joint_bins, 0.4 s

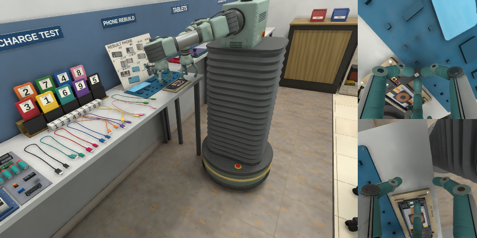R joints 80 -6 -98 98 -134 110 112, 346 105 836, -2 -11 -99, -74 67 -5, 74, tips 0 -45 147, 39 22 147, -40 23 147. L joints 72 53 -85 115 -138 99 27, 457 260 837, 10 -2 -100, 99 -8 10, 16, tips 0 16 132, 14 -7 132, -14 -7 132. Torso joints 349. Base. Camera -328 1200 1310, 49 -68 -54, -84 -54 -8

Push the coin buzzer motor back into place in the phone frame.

128 128 128 129 128 128 129 132 128 128 128 128 128 128 128 128 128 128 128 128 128 128 128 128 2 128 128 128 128 128 128 128 128 128 128 128 128 128
